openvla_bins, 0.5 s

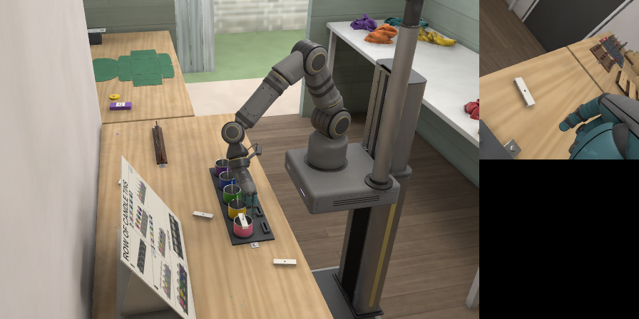R 25 137 1394, -2 85 53, 32 50 -80, 48, tips 13 -2 104, 12 81 105, 5 36 62. Base. Camera 971, 1 -85 -53

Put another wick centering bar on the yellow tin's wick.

150 141 107 129 68 90 155 128 128 128 128 128 128 128 128 128 128 128 128
